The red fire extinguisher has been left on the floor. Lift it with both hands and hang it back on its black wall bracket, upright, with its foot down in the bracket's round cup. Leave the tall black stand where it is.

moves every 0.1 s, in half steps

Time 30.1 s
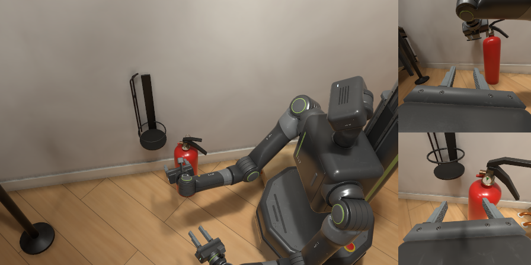C550 R473827482471550582593494536084e554812467 L496840409442500582579526556042e601835371

R489526480483472487500
R493534483483472487500
R495542485483470487500
R499548484483470487500
R502554487483470487500
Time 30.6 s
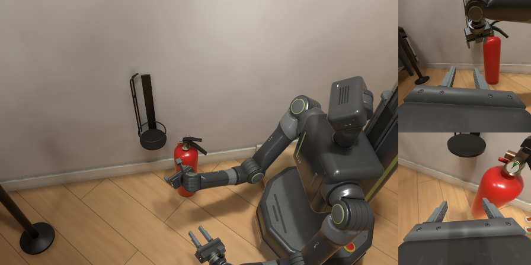C550 R471839477459566563578490562084e560817468 L496840409442500582579526556042e601835371

R505560488484470488500
R509568489484470490500
R513572489482470491500
R518576490482470491500
R522580491482468491500
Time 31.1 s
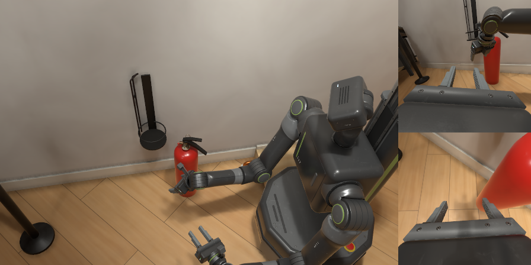C550 R475859474451579538556495583084e570825474 L496840409442500582579526556042e601835371

R530584495481468494500
R537586497482470495500
R542586499482468497500
R547586502481468500500
R555584507482468502500
